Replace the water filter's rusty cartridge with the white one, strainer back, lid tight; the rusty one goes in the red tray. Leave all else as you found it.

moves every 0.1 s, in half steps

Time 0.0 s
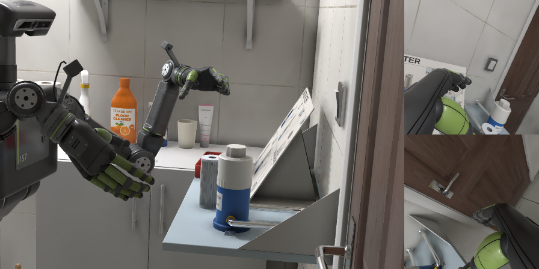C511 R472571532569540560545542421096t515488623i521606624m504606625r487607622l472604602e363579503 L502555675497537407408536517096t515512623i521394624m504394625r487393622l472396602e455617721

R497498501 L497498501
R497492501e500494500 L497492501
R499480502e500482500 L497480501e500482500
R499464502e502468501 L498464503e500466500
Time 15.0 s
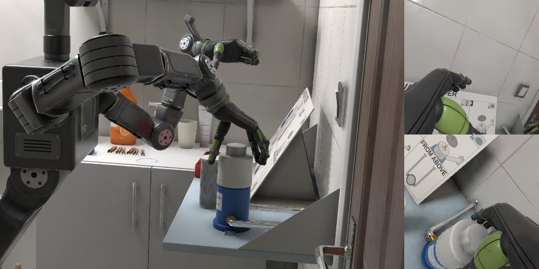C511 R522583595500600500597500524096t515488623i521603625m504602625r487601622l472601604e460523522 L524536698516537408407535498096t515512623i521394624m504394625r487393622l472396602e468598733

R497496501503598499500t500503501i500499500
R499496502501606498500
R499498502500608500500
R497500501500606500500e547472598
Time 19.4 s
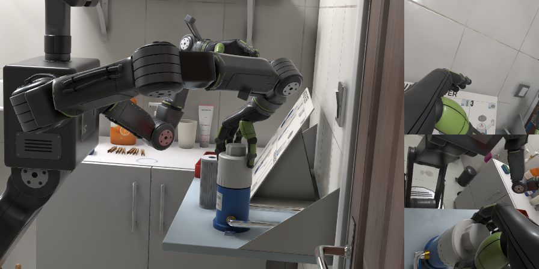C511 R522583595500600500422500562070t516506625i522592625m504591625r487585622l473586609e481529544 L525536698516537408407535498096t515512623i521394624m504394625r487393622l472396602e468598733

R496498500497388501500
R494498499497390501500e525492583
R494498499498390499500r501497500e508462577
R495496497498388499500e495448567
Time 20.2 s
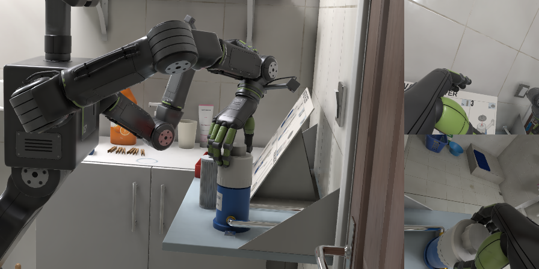C511 R522583596500600501447500415070t516506625i522591625m504590625r488583621l473586609e484519565 L524536698516537408407535498096t515512623i521394624m504394625r487393622l472396602e468598733

R499496495498390499500e471454483
R499496495498390499500e464450474
R500496496498390499500
R500494496498390499500
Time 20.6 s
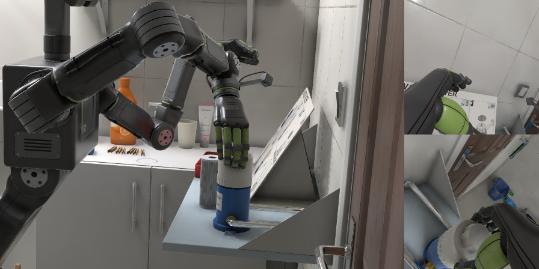C511 R521583596500600500527500404070t516506625i522591626m504590625r488583621l473586609e477511557 L524536698516537408407536498096t515512623i521394624m504394625r487393622l472396602e468598733

R501494494498390499500
R503494495498390499500t502549488
R502492497498390499500
R502492497498390499500t502550487m501484497r500499500
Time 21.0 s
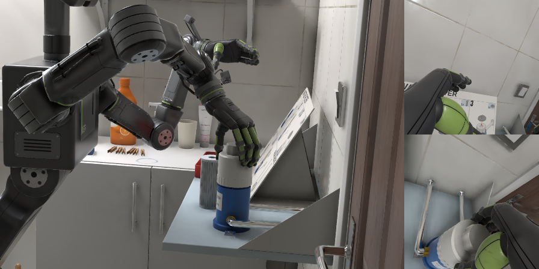C511 R521583595499600500590501456070t516505625i522590626m504589625r488583622l473586609e469513538 L524536698516537408407536498096t515512623i521394624m504394625r487393622l472396602e468598733

R502492497500396500500
R502492497501400498500
R502492497501408498500e464542439
R502492497501416498500e473534459
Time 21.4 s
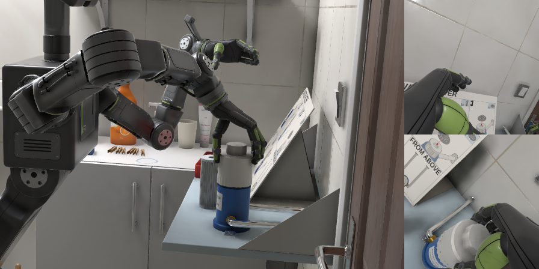C511 R521582595499600499596501530070t516505625i522590626m504590625r487583622l473586609e460523522 L524536698516537408407535498096t515512623i521394624m504394625r487393622l472396602e468598733

R502492497501422498500
R502490497503448499500t501549488i498471497r500498500
R501490498503480499500t501547489i498472497m501484498
Rt500546490m501485498
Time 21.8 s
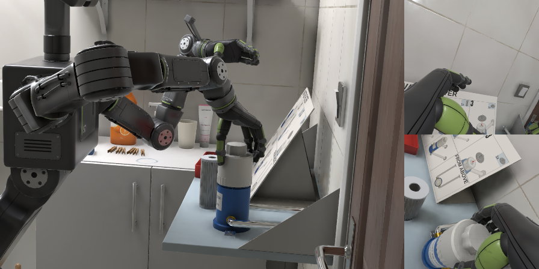C511 R521582595500600499577500564070t516505625i522591626m504590625r487583622l473586609e458528518 L524536698516537408407535498096t515512623i521394624m504394625r487393622l472396602e468598733

R501492498t500545490i498473497r501499500
Rt500538493i498477498m501487498
Rt499516499i499490500m500495499r500499500
R501494498502504501500t500499500i500501500m500501500r499500500l500501500
R501496498502510501500t500497500i500503500m500503500r500503500l500503500
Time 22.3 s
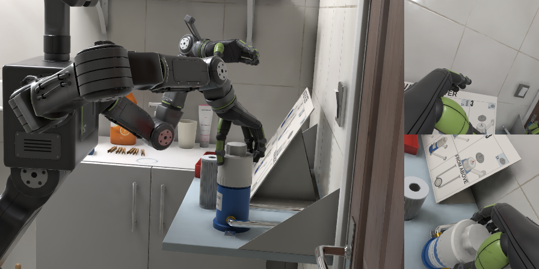C511 R522582595500600500578500563074t516503624i522592625m504591625r487583622l472586609e458528518 L524536698516537408407535498096t515512623i521394624m504394625r487393622l472396602e468598733

R501498498503514499500t500496499i500505500m500505500r500505500l500504500
R498500499501522498500t500485498i500510500m500513500r500517500l500511496
R498500499500534500500t499484498i499509500r500517500l500512495
R497498501500554500500t499492500m500505500l500508497
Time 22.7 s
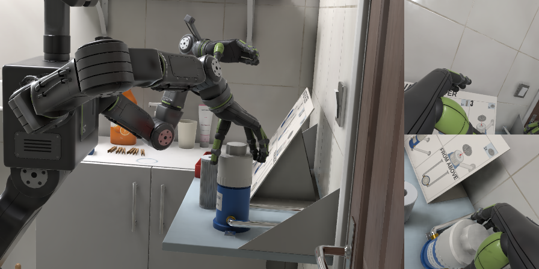C511 R522582595500600500589500545096t515487623i521603625m504603625r487601622l473598606e458526519 L524536698516537408407535498096t515512623i521394624m504394625r487393622l472396602e468598733

R497498501500572500500t499501501i499499500l499506497e522478529
R497498501502586501500t500504501
R497498501503598499500t500503501l500502499
R497498501501604498500
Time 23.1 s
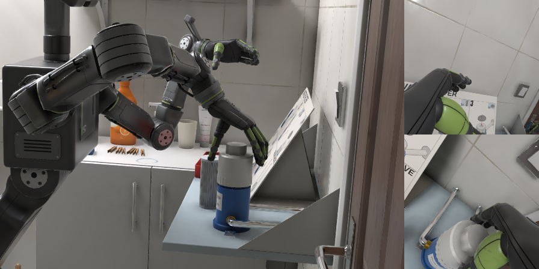C511 R522582595500600500598500479094t515491624i521598627m504602625r487603622l472602604e465520528 L524536698516537408407535498096t515512623i521394624m504394625r487393622l472396602e468598733

R497498501501606498500
R497498501500608500500e545462601
R497498501502608501500
R497498501502606501500e535488590
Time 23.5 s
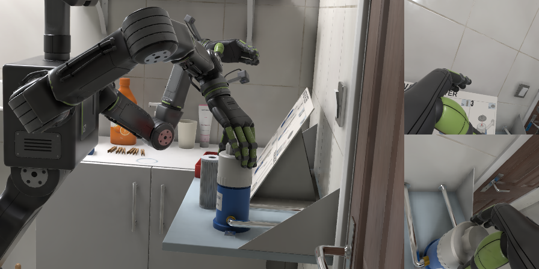C511 R522582595500600501553500415094t515491624i521598627m504602625r487603622l472602604e475513548 L524536698516537408407535498096t515512623i521394624m504394625r487393622l472396602e468598733

R496500500502606501500
R497498498500606500500e524504573
R497500498500606500500i500505499
R497498498500606500500
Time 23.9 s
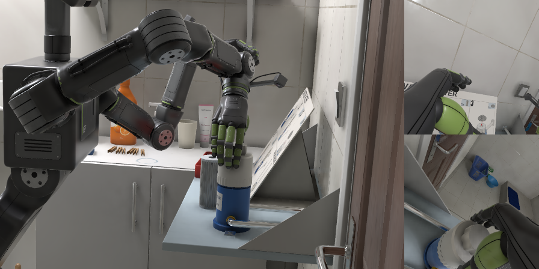C511 R522582595500600500475500403095t515491624i521600626m504602625r487603622l472602604e481514563 L524536698516537408407535498096t515512623i521394624m504394625r487393622l472396602e468598733

R498498496503606499500e522528529
R498498496503604499500
R498500496501604498500
R497500498501606498500
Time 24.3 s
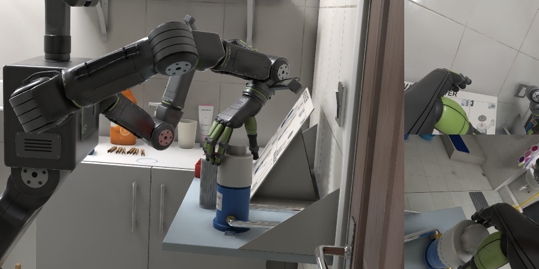C511 R522582595500600500413500451096t515491624i521602625m504602625r487603622l472602604e485520566 L524536698516537408407535498096t515512623i521394624m504394625r487393622l472396602e468598733

R498498496503606499500e503514479
R496500495502604501500
R497498498500606500500
R497498498501606498500
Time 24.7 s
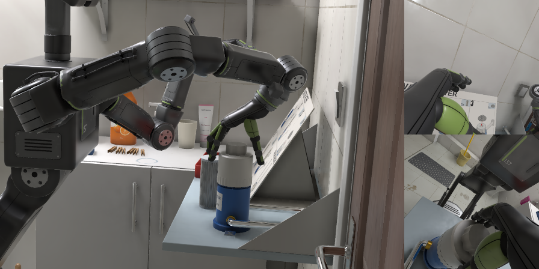C511 R522582595500600499404500529096t515491624i521602625m504602625r487603622l472602604e484522559 L524536698516537408407535498096t515512623i521394624m504394625r487393622l472396602e468598733

R498498496501606498500e470500417
R496500495501606498500e464510404
R497498498501606498500
R497496498501606498500e443494415
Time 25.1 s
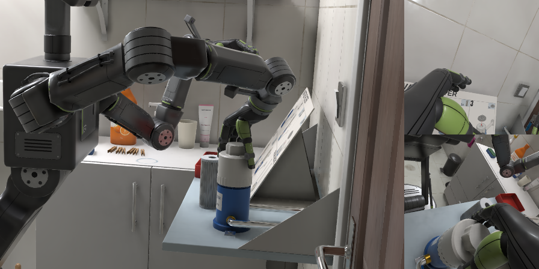C511 R522582595499600499455501589096t515491624i521602625m504602625r487603622l472602604e475522540 L524536698516537408407535498096t515512623i521394624m504394625r487393622l472396602e468598733

R497498498502606497500
R496498500502588497500e446496438
R496496500504546498500
R497496501501514498500
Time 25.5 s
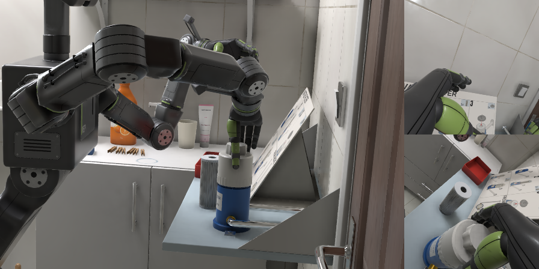C511 R522582595500600501505499600096t515491624i521602625m504602625r487603622l472602604e464521527 L524536698516537408407536498096t515512623i521394624m504394625r487393622l472396602e468598733

hold
hold
Rt500510500i500490500m500491500r500491500l500494503
R497498498t500512500i500488500m500488500r500489500l500492504
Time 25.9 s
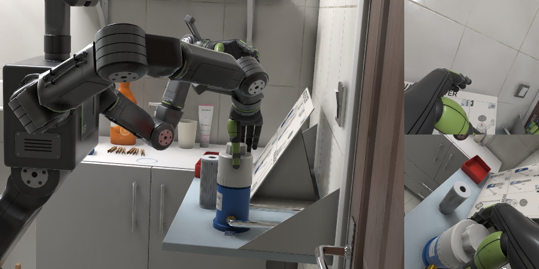C511 R522582595500600500505500600084t515497625i520595626m504597626r487597622l472598606e464520527 L524536698516537408407535498096t515512623i521394624m504394625r487393622l472396602e468598733

Rt500511500i500490500m500489500r500489500l500491504
Rt500510500i501495500m500488500r500489500l500490503
Rt500505500i500497500m500499499r500495500l500495502
Rt501524499i500487500m500495499
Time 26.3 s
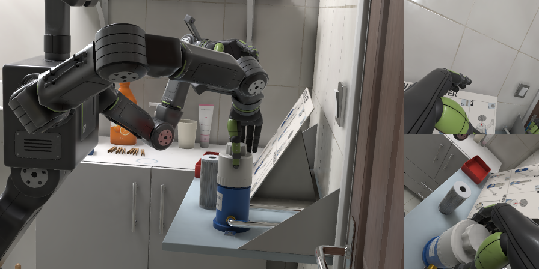C511 R522582595500600500505500600073t516503624i521592625m504591625r487586622l472589609e464520527 L524536698516537408407535498096t515512623i521394624m504394625r487393622l472396602e468598733

Rt502542493i499478499m500490499
Rt503550489i499473498m500487499
R497498501500482500500t503548489
R497498501500440500500t503549488i499469497m501483498r500498500l501497500
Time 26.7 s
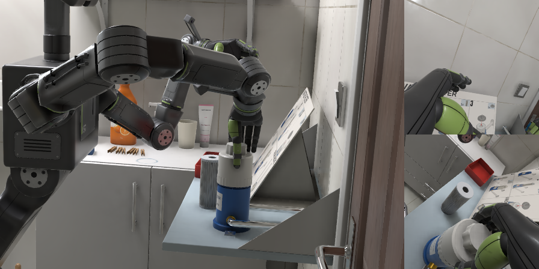C511 R522582595500600499494501600070t515507625i521592625m503591625r487587622l472589609e465521528 L524536698516537408407536498096t515512623i521394624m504394625r487393622l472396602e468598733

R497498501500404500500
R497498501499390502500
R497498501499388502500
R496498500499388502500
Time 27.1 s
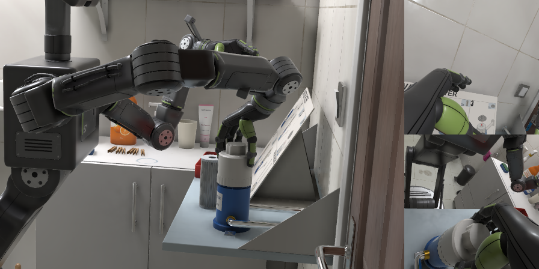C511 R522582595500600500423500564070t515506625i521592625m504591625r487585622l473586609e479528541 L525536698516537408407535498096t515512623i521394624m504394625r487393622l472396602e468598733

R496498500500388500500
R496498500497390501500e530502586
R494498499497390501500e516478582
R494496499497388501500e502456575
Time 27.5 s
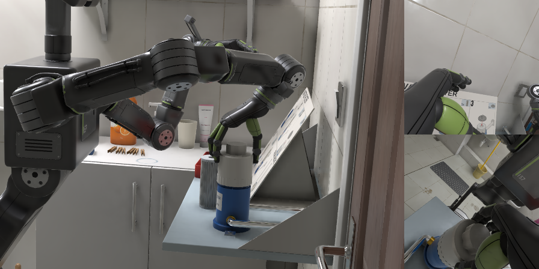C511 R522582595500600501401500486070t515506625i521591625m504591625r487585622l473586609e486527559 L524536698516537408407535498096t515512623i521394624m504394625r487393622l472396602e468598733

R494496499497388501500e493454559
R495496497498390499500
R496496495498390499500e487470511
R496496495497388501500
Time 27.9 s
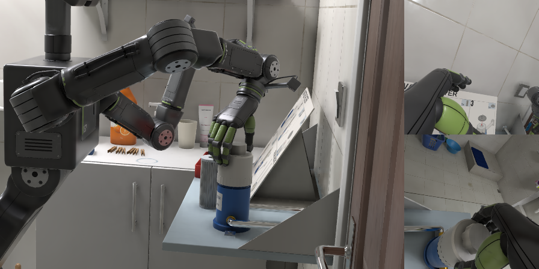C511 R522582596500600501444501417070t516506625i521592625m504591625r487585622l473586609e484519566 L524536698516537408407535498096t515512623i521394624m504394625r487393622l472396602e468598733

R496496495496388500500
R499496495498388499500e469456474
R499496495498388499500e462454466
R499496495497390498500
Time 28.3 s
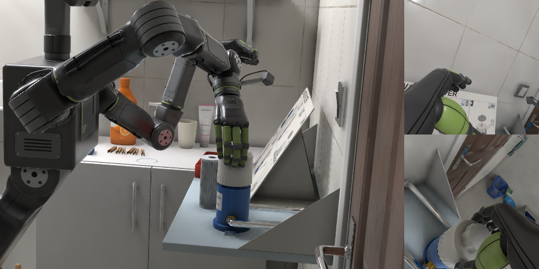C511 R521582596500600500525501403070t515506625i521591625m504591625r487585622l473586609e478511560 L524536698516537408407536498096t515512623i521394624m504394625r487393622l472396602e468598733

R501494494498390499500
R501494494498388499500
R501494494498388499500
R503492495499390497500
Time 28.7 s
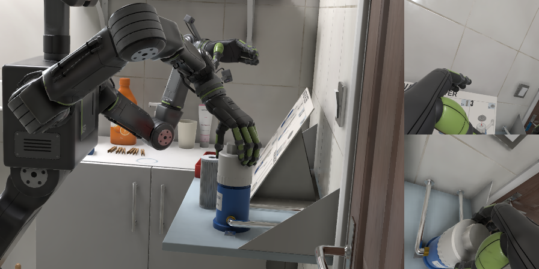C511 R521582596498600500589502454070t515506625i521591625m504591625r487585622l473586609e470512541 L524536698516537408407536498096t515512623i521394624m504394625r487393622l472396602e468598733

R503492495499392497500
R503492495499396497500
R502492497499402497500
R502492497502410497500e468538448
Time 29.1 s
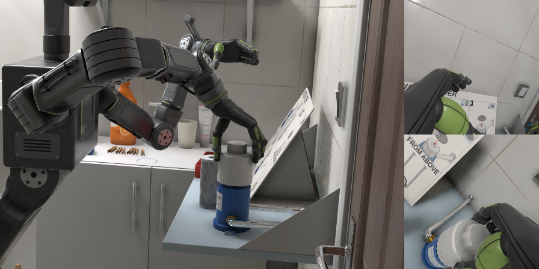C511 R521581595499600499596502528070t516506625i521591625m504590625r487585622l473586609e461522524 L524536698516537408407535498096t515512623i521394624m504394625r487393622l472396602e468598733

R501494498501418498500e478532463
R500492500501430498500
R500494500504460498500
hold
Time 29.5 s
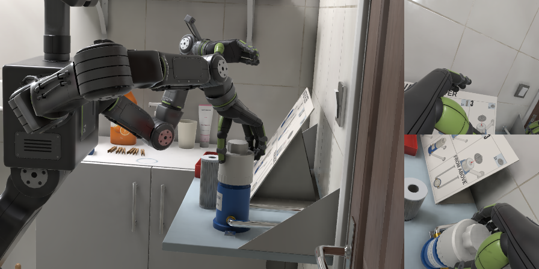C511 R522581595500600500577500564070t516506625i521591625m504591625r487585622l473586609e458528518 L524536698516537408407535498096t515512623i521394624m504394625r487393622l472396602e468598733

hold
hold
R499476502500500500500 Lt500492501i500507501m500508500r500508500l500506503
R499452502 L499500497t500489501i500512501m500512500r500512500l500509505
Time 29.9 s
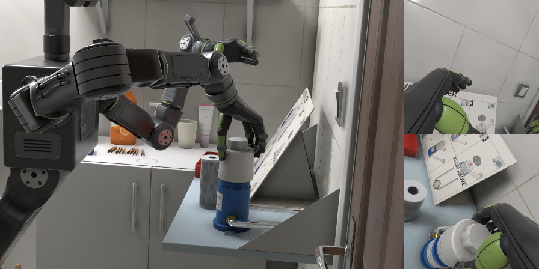C511 R522578595500600500577500564070t516506625i521591625m504591625r487585622l473586609e458527518 L524536698516537408407535498093t515507624i521399625m504399625r488398622l472399604e468598733

R497432501 L498502485503496502500t500486501i500514501m500512500r500512500
R493422496 L494506466508492507500t500488500i500511500m500512500r500512500l501506503
R489422479499504497500e479476497 L494514443512488512500t500488500i500511500m500512500r500512500l501509503
R483436458500510493500e464484483 L495520422517484515500t500488500i500510500m500512500r500512500l501510502
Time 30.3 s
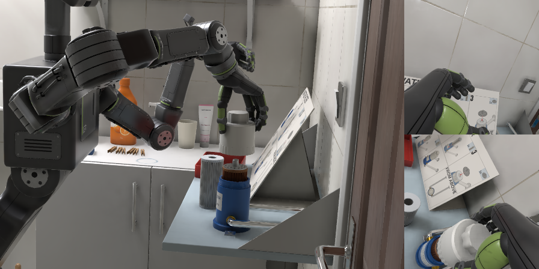C511 R521562593502600500579499562070t515506625i521591625m504591625r487585622l473586609e455523518 L524539689520544413405530493061t515491624i521415626m504415625r488414622l473411609e468598734

R476466427498518487500e443508459 L496522409520480517500t500488500i500511500m500512500r500512500l500513501e522480494
R470490405498522485500e428532445 L496524405522478518500t500489500i500512500m500512500r500512500e534470490
R466502396499524483500e422546444 L496526402521478519500t500491500i500511500m500511500r500511500l499504498e545462483
R465502398497524482500 L497526403521478519500t500493500i500506500m500505500r500505500l499507499e555454470
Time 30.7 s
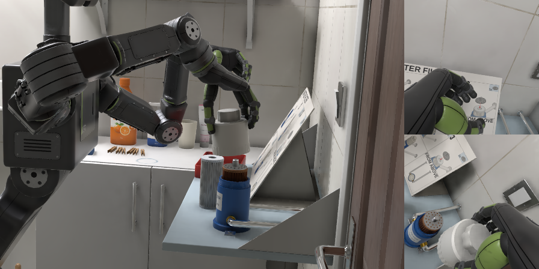C511 R515560572513599497587490548070t515506625i521591625m504591625r487585622l473586609e439528508 L523546669526561425403519482034t515478625i521429626m504429625r488429622l473422609e474592732

R466500401496526484500 L498526406522480518500t500497500i500504500m500504500r500504500l500504500e559438468
R468500402498526485500 L498526406521480519500t500501500m500501500l500506500e558420474
R467502403498524485500 L497526407521478519500t500495499i500504499m500503499r500501500e557404467
R467502406496522484500 L497528407521478519500t500498500i500500499m500501500e556400449
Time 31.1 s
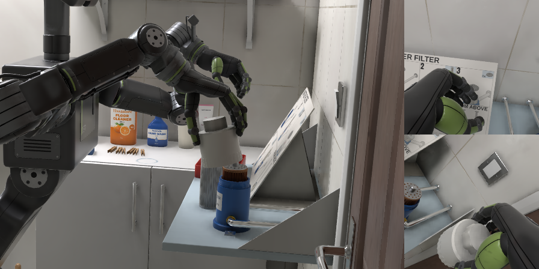C511 R508561550525596491593479531070t515506625i521591625m504591625r487585622l473586609e422544501 L523552648528576441406510468027t515475624i521433625m504432625r488431622l472429609e487575724

R471500420497520486500 L498530406521478519500i500499500e552400433
R478500436497516489500 L498528406521480519500e544402422
R485498459498512492500e480524498 L499528408521480519500e535404409
R491498480e486518501 L499530408521478519500e524408400
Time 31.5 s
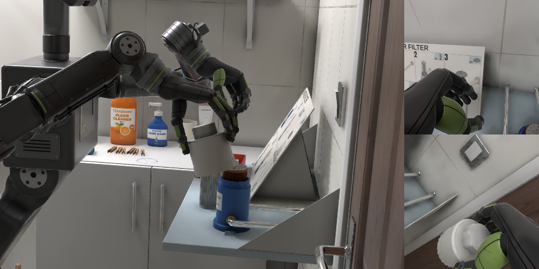C511 R504561538531594487594472521070t515506625i521591625m504591625r487585622l473586609e412556500 L522559628524588459411503454028t515475625i521432625m504432625r488431622l472429609e496554707

R494498494498502499500 L499528408521478519500e513414389
L499528408521480519500e501422382
L498528406521480519500e488426376
L498526410519480518500e475434374
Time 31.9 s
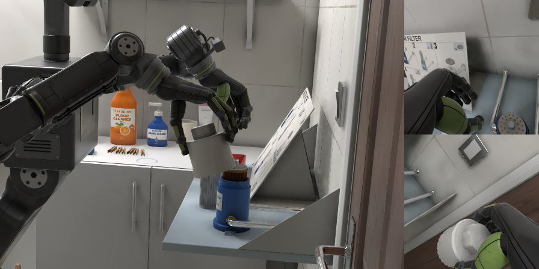C511 R504561537531594486594472521070t515506625i521591625m504591625r487585622l473586609e411557500 L522566608516596479419500441028t515475625i521432625m504432625r488431622l472429609e496536682

L499522423517482515500e467448387
L501516440513486513500e465464402
L499510462509490508500e471478431
L498504480504494505500e481490458
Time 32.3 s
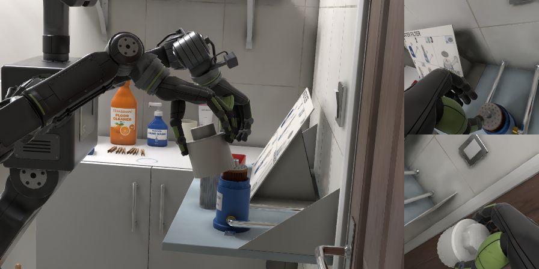C511 R504561537531594486594472521070t515506625i521591625m504591625r487585622l473586609e411556500 L521570596510599490426501433028t515475625i521432625m504432625r488431622l472429609e489527661

L499500495e491496480
hold
hold
hold
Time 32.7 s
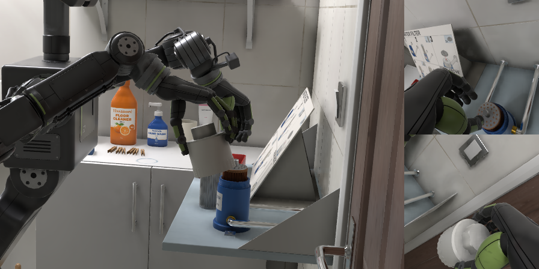C511 R504561537531594486594472521070t515506625i521591625m504591625r487585622l473586609e411556500 L521570595509599490426500433028t515475625i521432625m504432625r488431622l472429609e488527660

hold
hold
R497496505
R499494506 L497496505
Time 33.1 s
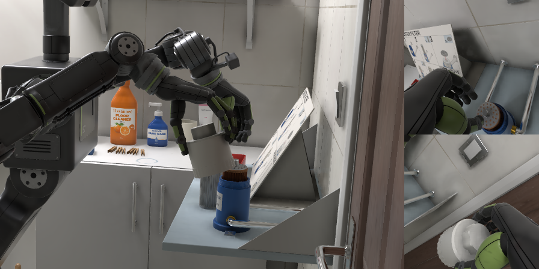C511 R504561537531594486594472521070t515506625i521591625m504591625r487585622l473586609e411556500 L521570595509599490426500433028t515475625i521432625m504432625r488431622l472429609e488527660

hold
hold
hold
L498516499e499502495
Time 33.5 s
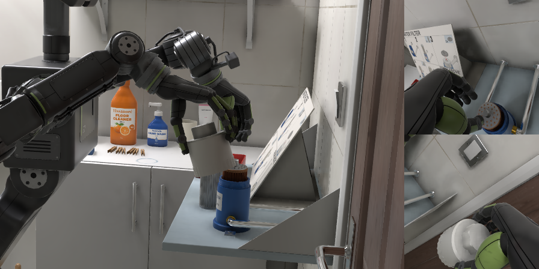C511 R504561537531594486594472521070t515506625i521591625m504591625r487585622l473586609e412556500 L521570595509599490426500433028t515475625i521432625m504432625r488431622l472429609e488527660

L498534499e501508494
R498498503 L500542500
L499540502
L498532503
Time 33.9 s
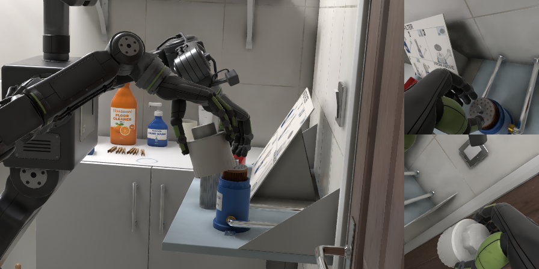C511 R504561537531594486594472521070t515506625i521591625m504591625r487585622l473586609e411556500 L521580595509599490426500433028t515475625i521432625m504432625r488431622l472429609e489530659

L498522503
L498516503
L496514502
hold
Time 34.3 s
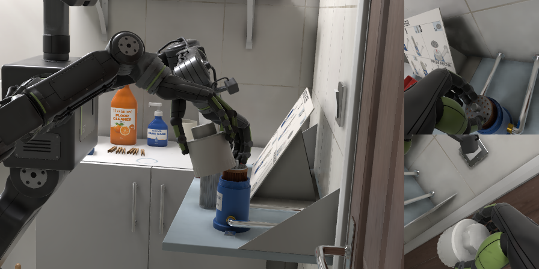C511 R504561537531594486594472521070t515506625i521591625m504591625r487585622l473586609e411556500 L522583595509599490426500433028t515475625i521432625m504432625r488431622l472429609e490532660

hold
Rt503549487i498469497m502484498
Lm500498501
Lt500495500i500505500m500503501r500505500l500505500
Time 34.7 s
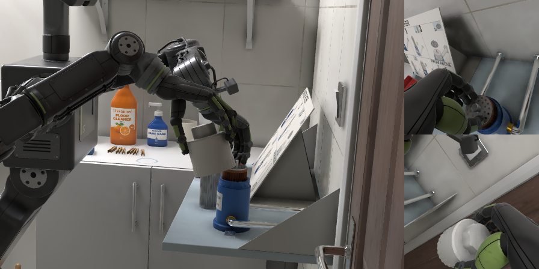C511 R504561537531594486594472521070t516506625i521591625m504591625r487585622l473586609e411556500 L522583595509599490426500433027t515475625i521432625m504434625r488431622l472430609e490532659

L497500501
Rt503547488i498470497 L496498500t500495500i500506500m500504501r500505500l500505500
L496498500498500499500t500495500i500506500m500504501r500505500l500505500
Rt503545489i498471497 L496498500t500495500i500506500m500505500r500505500l500505500
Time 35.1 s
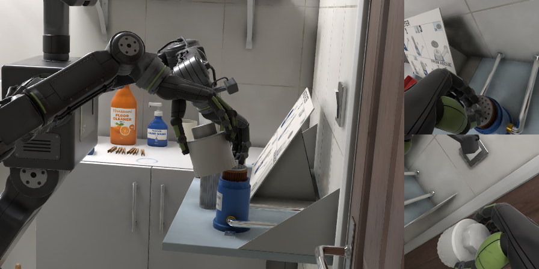C511 R504561537531594486594472521070t516506625i520592625m504591625r487585622l473586609e411556500 L521583595510599490426500433014t515468625i521440626m504439625r488438622l472437609e490532659

L496498500t500495500i500506500m500505500r500505500l500505500
Li500502500m500502500r500506500l501505500
Rt503544490i499472498m502485499 Lt500496498i500504498r500506500l501505500
Lt501491496i499506497m500500499
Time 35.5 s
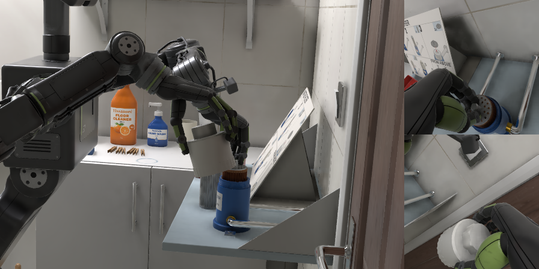C511 R504561537531594486594472521070t516506625i520592625m505591626r487585622l473586609e411556500 L521583594510599489426500433008t515465624i521441626m504442625r487445622l473443609e490532659

Lt501488496i499508497m500501499l500502500
hold
Lt502491497i500509497m500501499
Lt502491497i500510497m500502499r500501500l500501500
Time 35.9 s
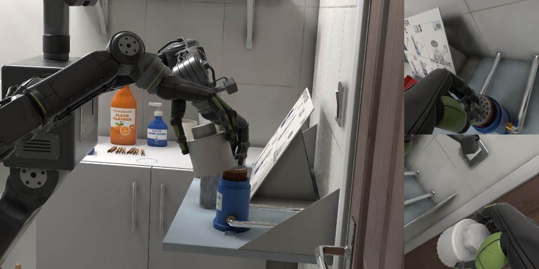C511 R504561537531594486594472521070t516506625i521592625m505591626r487585622l473586609e411556500 L521583594510599489426500433006t514463623i521441626m504443624r488446622l473444609e490532659

hold
L498496503
L499478506
L497460510
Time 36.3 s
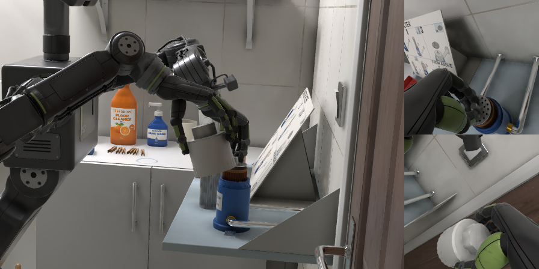C511 R504561537531594486594472521070t516506625i521592625m505591626r487585622l473586609e411556500 L521580595510599489426500433005t514463623i522441626m504444624r488447622l473445609e489531659

L491462539500508500500
L487476573500518500500t503490497m500501500e516476579
L486486598500522500500e512468609
L484494609500524500500e501464619
